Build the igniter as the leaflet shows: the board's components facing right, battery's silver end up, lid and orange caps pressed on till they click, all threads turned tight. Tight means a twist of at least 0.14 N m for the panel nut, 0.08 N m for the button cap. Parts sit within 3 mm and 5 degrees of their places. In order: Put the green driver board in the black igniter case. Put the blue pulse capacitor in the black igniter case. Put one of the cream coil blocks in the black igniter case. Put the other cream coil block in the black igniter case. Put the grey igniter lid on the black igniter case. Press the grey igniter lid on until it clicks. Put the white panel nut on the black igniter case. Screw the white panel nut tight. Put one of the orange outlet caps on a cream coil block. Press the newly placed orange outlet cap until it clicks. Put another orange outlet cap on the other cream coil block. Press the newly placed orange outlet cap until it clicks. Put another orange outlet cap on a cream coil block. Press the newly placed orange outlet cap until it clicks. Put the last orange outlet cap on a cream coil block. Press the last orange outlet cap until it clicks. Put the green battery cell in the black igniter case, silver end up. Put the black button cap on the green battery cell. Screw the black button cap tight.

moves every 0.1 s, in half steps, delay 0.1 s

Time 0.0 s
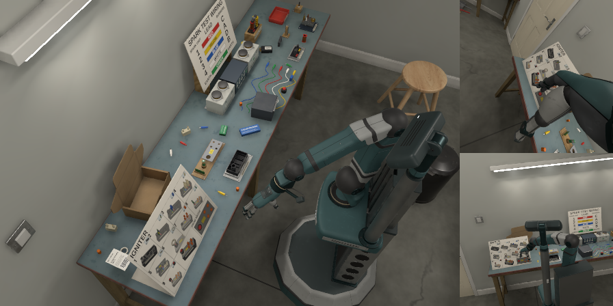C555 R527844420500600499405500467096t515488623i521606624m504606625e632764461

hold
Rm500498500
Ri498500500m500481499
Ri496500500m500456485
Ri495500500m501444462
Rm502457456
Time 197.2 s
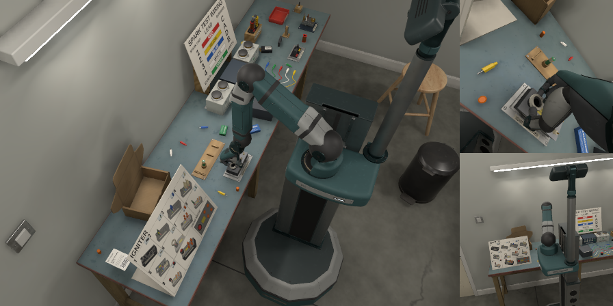C555 R501892500534594493414534537015t517525606i517567608m506544568e515744493

R500500500504504509500m500500497
R502500499506504510500
R502498499507504512500m500500497
R502498499507504512500
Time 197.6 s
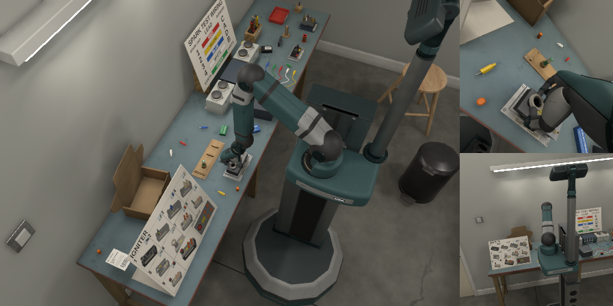C555 R501891500528596495413528540015t517526606i517567608m506544565e515745494

R502500499507504512500
R502500499507504512500m500501499
R502500499507504512500
R502498499507502512500
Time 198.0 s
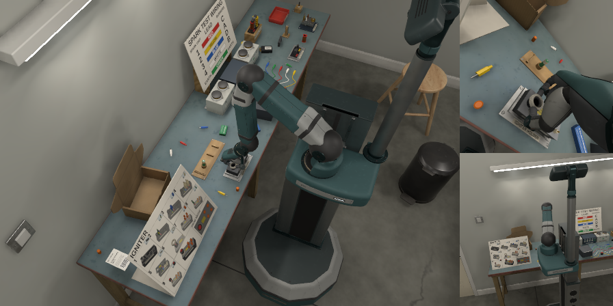C555 R501891500519598499412517544015t517526606i517567608m506544563e514747494

R502498499507502512500
R502500499507504512500
R502502499505504513500
R502502499507504512500
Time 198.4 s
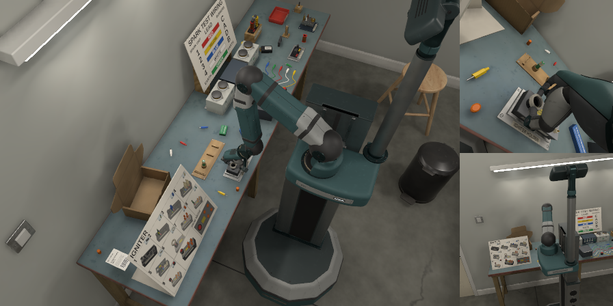C555 R501891501510599504412507546015t517526606i517567608m506545563e513750495

R502500499507502512500
R500502500504502509500
hold
R500504500501500502500
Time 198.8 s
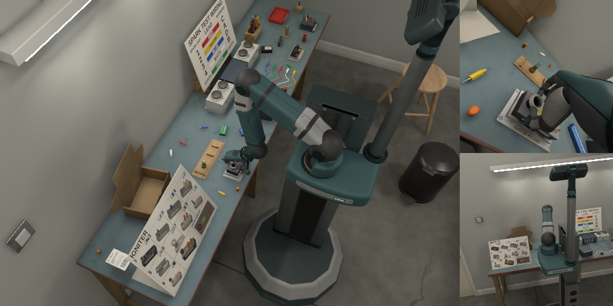C555 R500891501503600507412499548015t517526606i517567608m506545563e512752496

R500504500
hold
hold
hold
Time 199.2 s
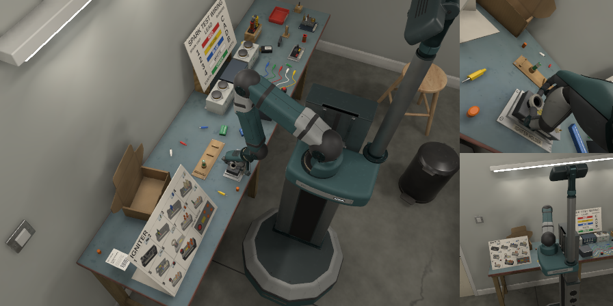C555 R500892501502600508412498548015t517526606i517567608m506545563e512753496

R500504500
R500508500
R500510500
R500508500
R500506500
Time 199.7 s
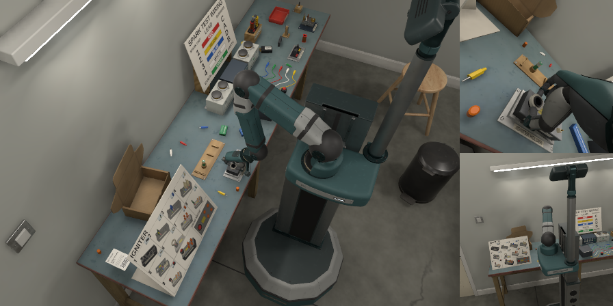C555 R500894501502600508412498548015t517526606i517567608m506545563e511755496

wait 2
Rt499501499i501495498
Rt499500500i500498500
Rt500499500i500501500
Rt500497501i500503500
Rt499495500i499505500
Rt499494500i499507499m500499505
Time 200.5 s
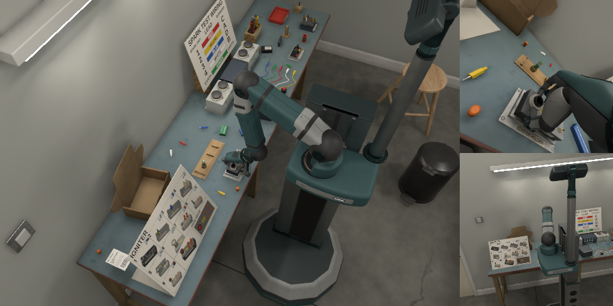C555 R500894501502600508412498548018t517524607i517569608m506545563e511756496

Rt499497499i499504499m500498507
Ri500502499m500499509
R502498499t500501500
R500484500m500501504
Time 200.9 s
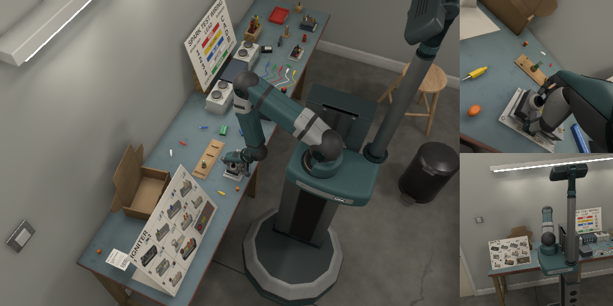C555 R500894501502600508412498548024t516520606i516574608m506543571e511755496

R500470500
R500466500m500500502
R500468500m500500501
R500480500
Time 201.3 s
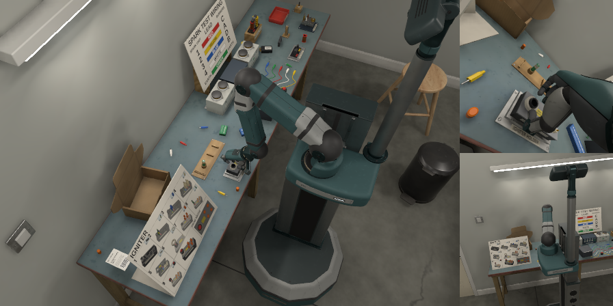C555 R500888501502600508412498548023t516520606i516574607m506543574e514748495

hold
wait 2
Rt501500501i500501502
Rt501495508i498507510
Rt501485516i498519517
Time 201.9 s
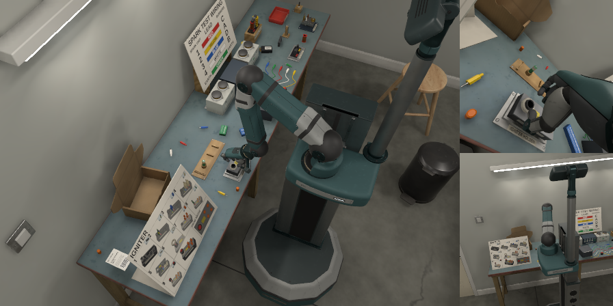C555 R500887501502600508412498548024t517520607i516575609m506544574e514748495

Rt498475516i499525514
Rt498473508i501520506
Rt499483502
Rt500492499i501505499
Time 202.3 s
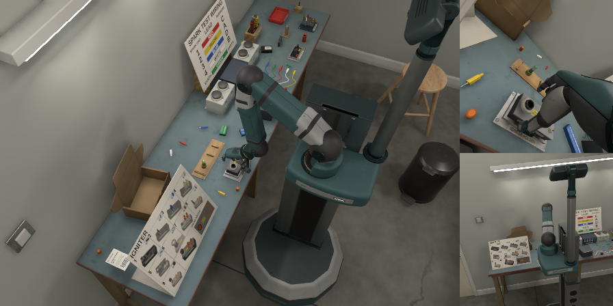C555 R500887501502600508412498548064t515494624i515602625m506544574e514748495

Rt500497499
hold
hold
R497492497504488494500t500516501i500489501
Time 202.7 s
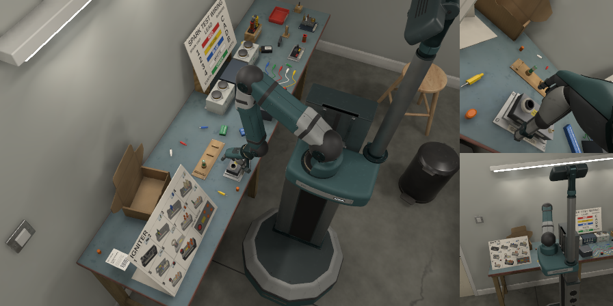C555 R500887501502600508412498548071t516489623i516605624m506544574e514748495

R496486495509476486500t500518502
R493478492515462479500t500516501i500486501
R492474490518452474500t500513500i500487500
R493474488520442470500t499513500i499487500
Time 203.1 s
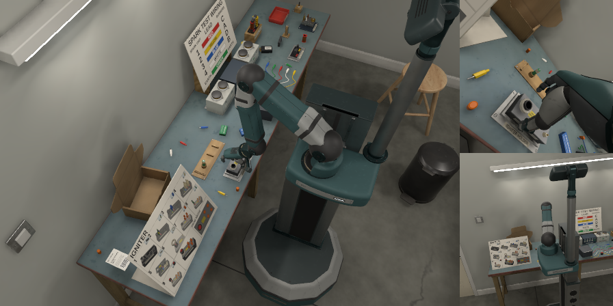C555 R500883500511598517404506529047t516506625i516592625m506544574e515740490

R494474485522436470500t499515500i499488500
R494476485522432468500t500512500i500488500
R497478486520432468500t500509500i500488500
R499482487520430470500t500508500i500488500
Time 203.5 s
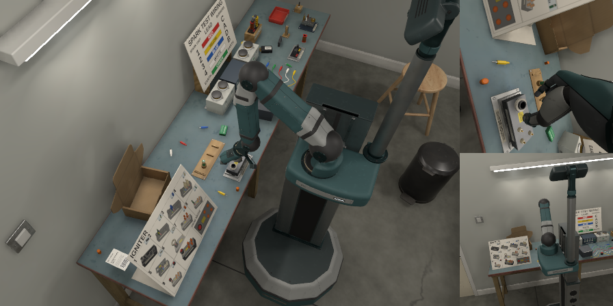C555 R499878498519590540405527485023t515521625i515576625m506544574e517733484

R504488488519430471500t500509500i500488500
R504492490517430472500t500501500i500497500
R505496491517430472500t501506498i501493498m500500498
R508500493516428474500t500500499i500498500m499500500
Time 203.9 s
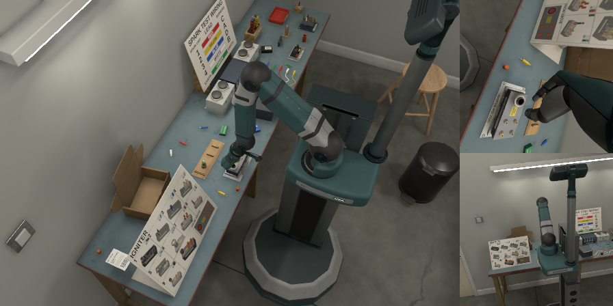C555 R499875496510579560432549446011t515528625i515565625m506544574e517730479

R510504494514428475500t501505499i501494499m500500499
R512508497511428474500t501506499i501494499m500500497
R511510500509426475500t500501501i500499500m500500501
R512512502507426476500t500499500i499500500
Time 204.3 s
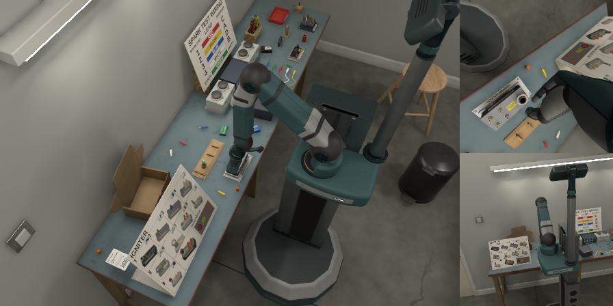C555 R501876496489573568478564427002t516534623i516558624m506544572e516731479

R512514504506426478500t500502499i500497499m500500499
R512518508504426477500t499500500i500501500m500500501
R511520511500428478500t500504500i500498500m500500499
R509520512497434482500t500505499i500497499m500500497
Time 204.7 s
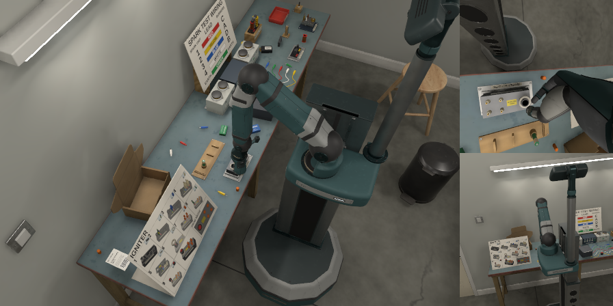C555 R502879496466574558529566431002t515534623i516558624m506543573e515733482

R506522509496442484500m500500497
R503524507496458491500t499497501i499504501m500500502
R502524506498474494500t499495502i499506502m500500502
R501516502m500500502
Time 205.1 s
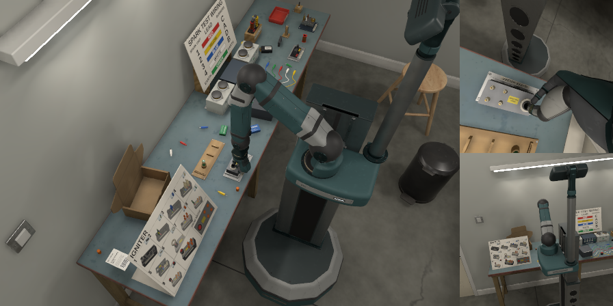C555 R503885497455579541559561447000t515536623i516558624m506543572e514738485

Rm500500502
R500500500500500500500
Rm500500501
hold
R500502500
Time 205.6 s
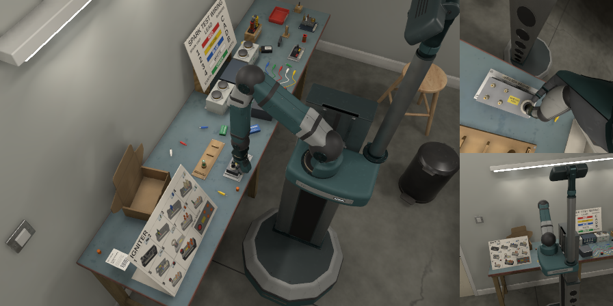C555 R503886498454580539561560448005t515532624i516561625m506543574e514739486

R502510499
R500516500t500506500i500496500
R500516500
R500514500i500501500
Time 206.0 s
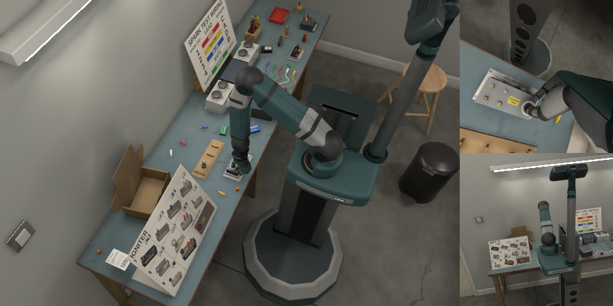C555 R503889497454580539561560448001t515536625i516559626m506543574e512741486

Rt500502499i500499499
R498504501500504500500t501507497i501497499m500500499
R495504498500522500500t501512496i501493498m500500497
R491504493500542500500t501513496i501492498
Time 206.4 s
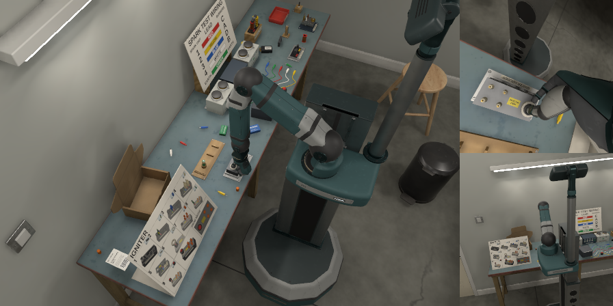C555 R503889497457580542557560444001t515535625i516557625m506544573e512742486

R486502491500566500500t501513496i501492498m500500497
R481502490500584500500t501515495i501492497m500500497
R476502494500600500500t501516495i501491497m500500497
R473502498500608500500m500500497
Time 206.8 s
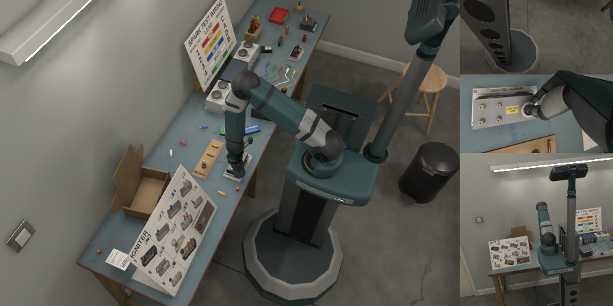C555 R501889496488580559517560422000t515535625i516556624m506544570e509743482

R473502502500610500500m500500497
R473502507501612502500t501515495m500500497
R475502512501612502500m500500497
R479502517501612502500m500500497
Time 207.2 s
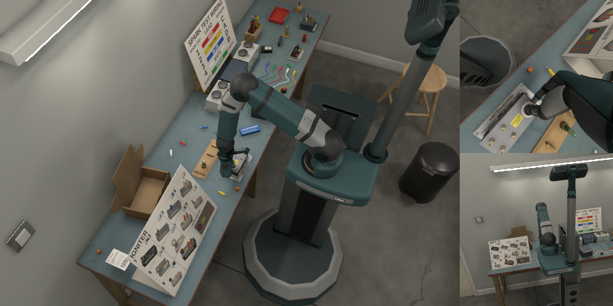C555 R498889497534580550455560434000t515535625i516556624m506544566e509744483

R482502520500612500500m500500497
R485502523500612500500m500501498
R491502525500612500500m500501498
R498502527501612502500
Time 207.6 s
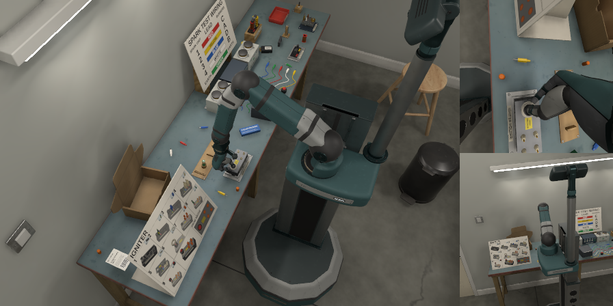C555 R496889499560580509421561487001t515535625i516556624m507545563e511746489

R502502527501612502500
R508502525500612500500
R513502523500612500500t502516495
R516502519500612500500
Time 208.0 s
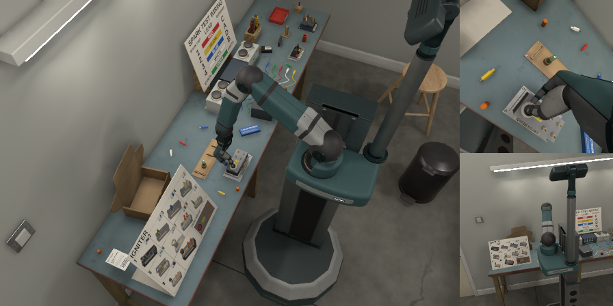C555 R497890502547580463437560549001t515535625i516556624m507545562e515746495

R519502516500612500500i501493498
R524502512500612500500
R526502507500612500500
R526502500499612498500
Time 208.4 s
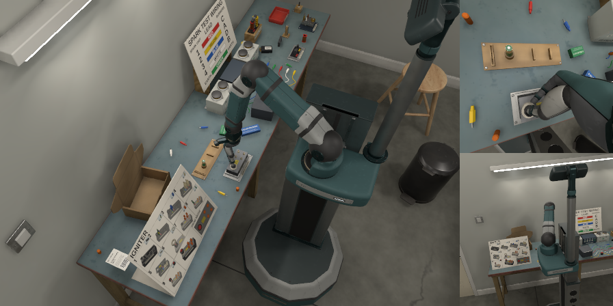C555 R499890504505580440492560580001t514534625i516555624m507545562e519745499

R526502496497612499500
R526502490499612498500t504517495
R524502484500612500500
R520502479499612498500t505517495
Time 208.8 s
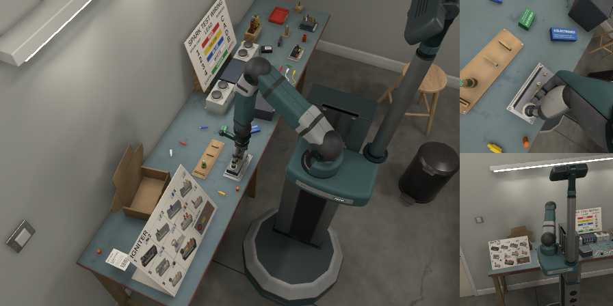C555 R502890504459580455552560560001t513535625i516556625m507545562e520743499

R514502475497612499500
R511504474499612498500t506516494
R505504474499604498500
R501504476499592498500
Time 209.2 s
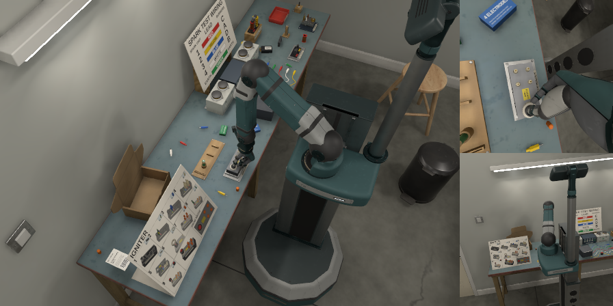C555 R504890501440580497580560504000t514535625i516556625m507545562e517742494

R496504480500574500500
R494502485500556500500t504512496i501495498
R494502491500532500500t501504499i500498500
Rt499499500i500501500
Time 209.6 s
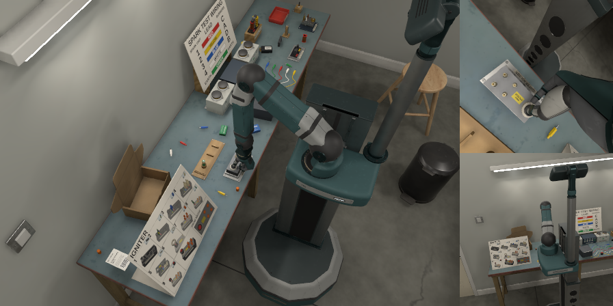C555 R504890499444580522575560471001t515534625i517556624m507545562e514742490

Rt499497500i499503500
hold
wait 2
R497494499i500503501
R497486499i500504501
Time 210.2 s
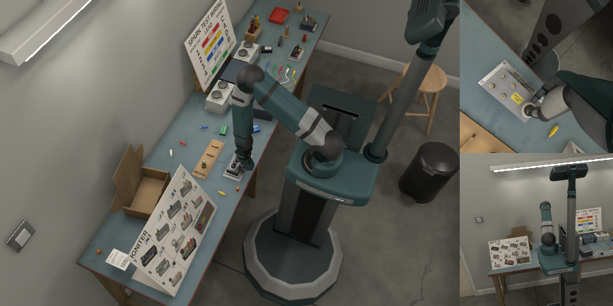C555 R504890499444580522574560471003t514533624i516557624m507545562e514742490

R497488499i499503501
Ri499501500
Ri500499500
hold
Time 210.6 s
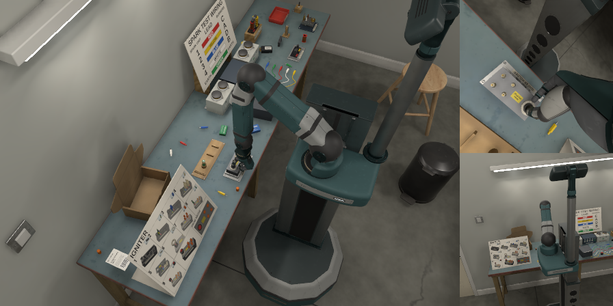C555 R504888499444580522574560471006t514531625i516561625m507545562e515740489

R500500500500496500500
R502500506500480500500i500498500
R502500510500458500500
R501500514500436500500i500498499
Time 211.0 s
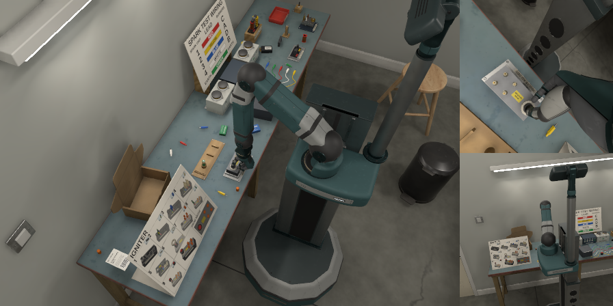C555 R504888499441580513578560483006t514531625i516560625m507545562e516740491

R501500519500420500500
R496500523500406500500i500498499
R492500523500396500500
R488500520500390500500i500499500
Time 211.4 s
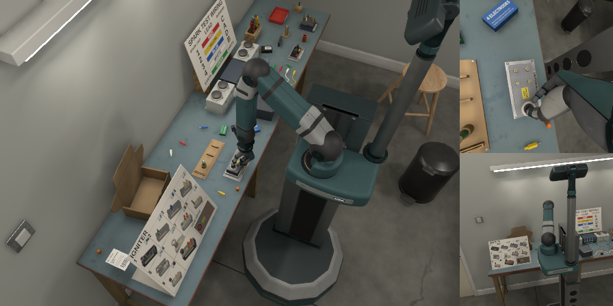C555 R503888502446580474572560535006t514531625i516559624m507545562e520741497

R485500517500390500500
R482500514500390500500
R478500511500390500500
R476500505501390502500
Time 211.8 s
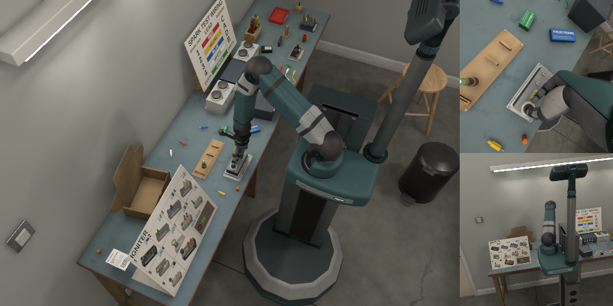C555 R501888504482580442524560576005t514531625i516558624m507545562e521742499

R477500501501390502500i500501500
R477500496500390500500
R477500492500390500500i500500501m500500502
R480500487500390500500t501500500i500501501m500500504
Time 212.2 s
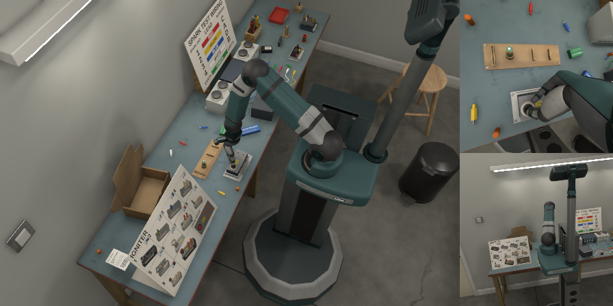C555 R498888504529580447461560570006t514531625i516559625m507545563e517744497

R484498483500392500500t501501500m500497506
R486498482500392500500i499501500m500500505
R491500478500390500500m500500503
R495502476500390500500m500500502
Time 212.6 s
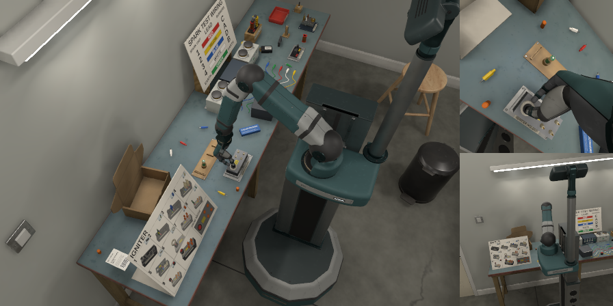C555 R496888501558580485423560520005t514532625i515561625m507544569e513745491

R501500476500390500500i500501500m500500502
R506500478500392500500m500500502
R509500479500392500500m500500502
R514500481500390500500m500500502
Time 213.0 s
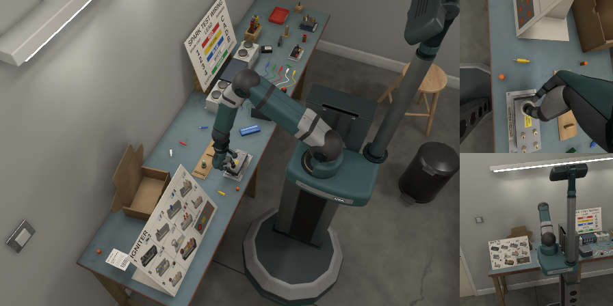C555 R497888498551580532432560458005t515532625i516561625m507544571e510744485

R517500483500390500500m499500502
R519500488500390500500m499500502
R522500491500392500500m500500502
R525500497500392500500m500500502
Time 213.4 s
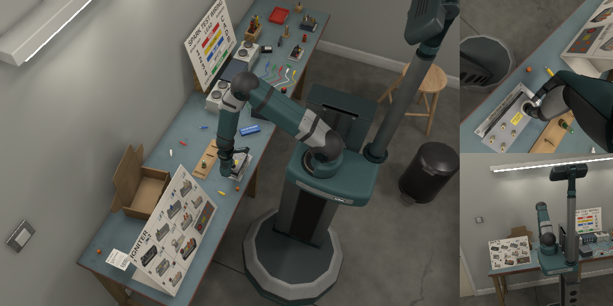C555 R499888496512580559483560422005t515532625i516562626m506543573e510742482

R524500501500392500500
R521500504499396498500
R518500508499404498500
R514500509500420500500
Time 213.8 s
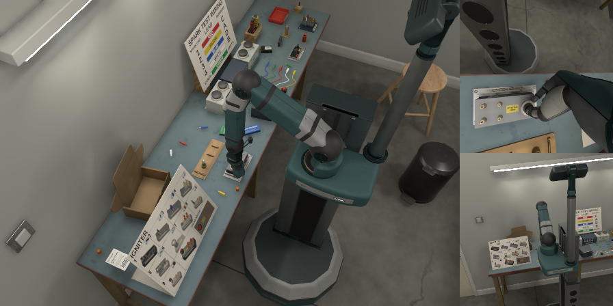C555 R502888497469580551542560432005t515532625i516562626m506543574e511741484

R512502508500438500500t501506500
R507508506500462500500
R503514501500484500500t501506500
Rt500501499i500499500
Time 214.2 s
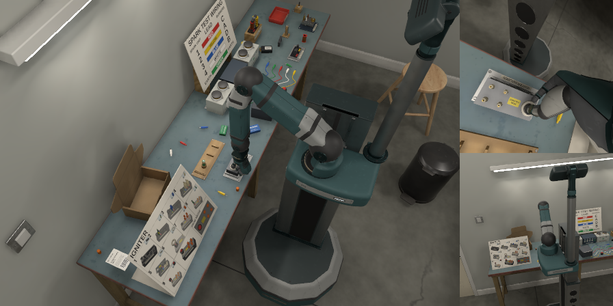C555 R503889497454580539561560448002t515534625i516559625m506543574e512742486

R498506501t501507498i500499500m500500499
Rt501513496i501496499m500500497
Rt501517494i501492497
Rt501517494m500500497
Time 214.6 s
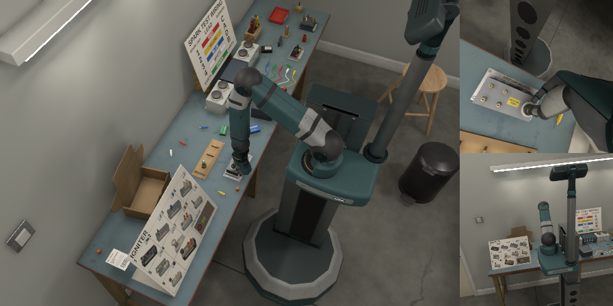C555 R503889497454580539561560448000t515535625i516557624m506544572e512742486

Rm500500497
Rt501515495m500500497
R500504500500504500500m500500497
R497504497500520500500m500500497
R491502495500542500500i501493498m500500497
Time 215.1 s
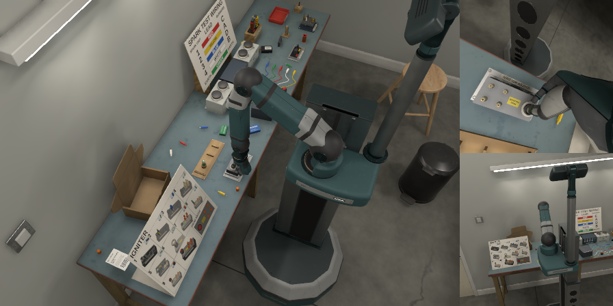C555 R503890497455580540560560447000t515535625i516557624m506544568e512742486

R486502493500566500500m500500497
R481504490500584500500m500500497
R477504492501600502500m500500497
R473502496501608502500m500501498
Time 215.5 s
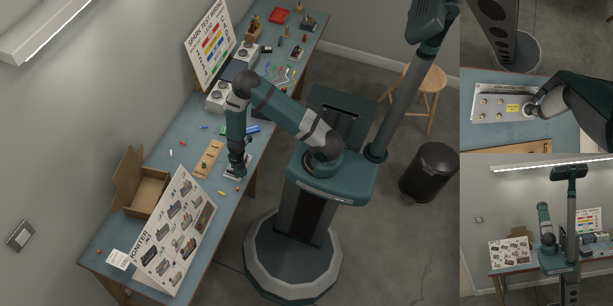C555 R502890496481580557527560424000t515535625i516556624m506544565e509743483

R472502500500612500500m500501498
R473502507500612500500t502516495
R475502512501612502500
R476502516501614502500
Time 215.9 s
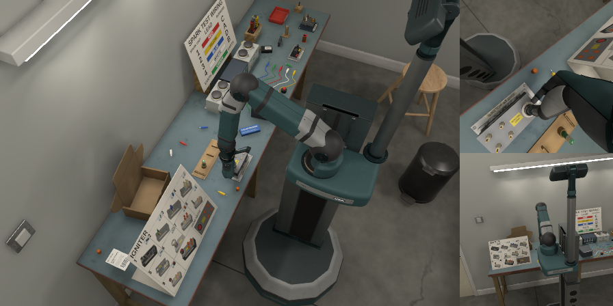C555 R499890496528580553464560429000t515536625i516556624m506545563e509745483

R480502521501614502500
R484504524501614502500
R489504526500614500500
R493502526500612500500t503516495
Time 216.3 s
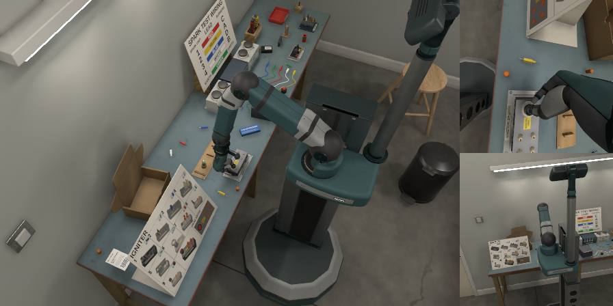C555 R496890499558580517423560478000t515535625i516556624m506545562e511746488

R500502528501612502500i501495499
R506502526501614502500
R511502523500614500500
R515502522500612500500
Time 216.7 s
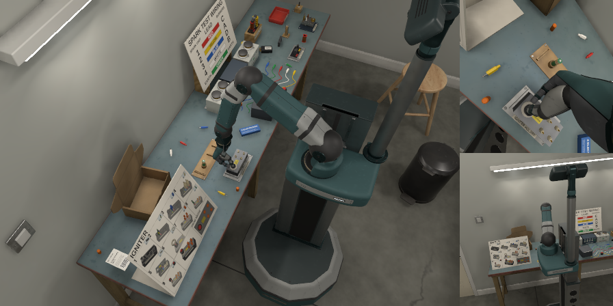C555 R497890502552580469431560541000t515535625i517556624m506545562e515746495

R517502517500612500500t503516494
R522502513500614500500
R524504507500614500500
R525504503500614500500
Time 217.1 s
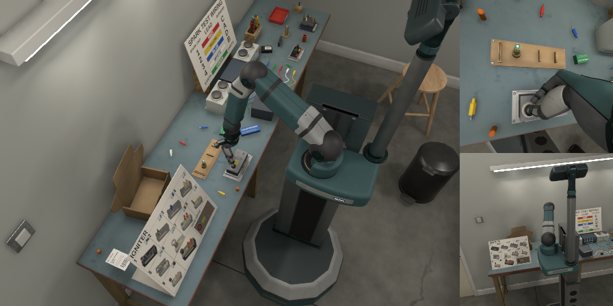C555 R499890504513580442483560578000t515535625i517555624m506545562e519745499

R525502497499614498500i500496499
R525502492497612499500t505517495
R523502487499612498500
R520504481499614498500
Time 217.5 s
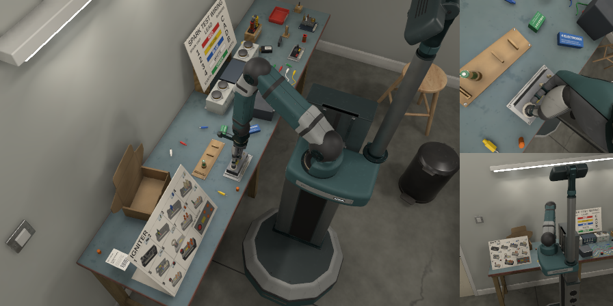C555 R502890504466580451545560566000t513535625i517555624m506545562e520743499

R516504476499614498500t507517494
R511504474499612498500
R507504474499604498500
R501504476499594498500
